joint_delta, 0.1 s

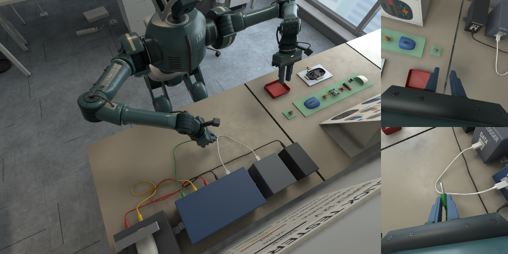R joints 104 41 -106 103 -66 49 -27, 478 -54 78, 10 55 -83, 99 -17 1, 13. L joints 135 78 -111 124 -88 86 45, 414 330 183, 43 0 -90, 0 -100 0, 27. Torso joints 263. Base. Camera 767 -296 813, -44 21 -87, 44 90 0

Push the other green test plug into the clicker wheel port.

R530593480533462501572487 B500500500
